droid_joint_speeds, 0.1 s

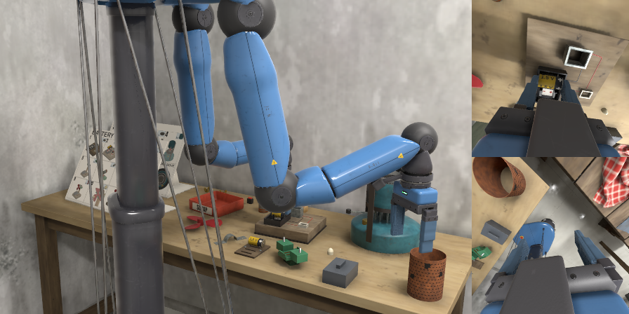R joints 12 5 110 0 -115 -12, 444 -293 210, 0 0 -100, 0 -100 0, 94. L joints 21 -3 94 0 -91 23, 398 338 74, 0 1 -100, 69 -72 0, 47. Torso joints 845. Base. Camera -276 -1233 666, 30 92 -24, 95 -31 0

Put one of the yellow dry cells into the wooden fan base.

[0.00, 0.00, 0.00, 0.00, 0.00, 0.00, 0.00, 0.00, 0.00, 0.00, 0.00, 0.00, 0.00, 0.36, 0.000, 0.000, 0.000, 0.00]
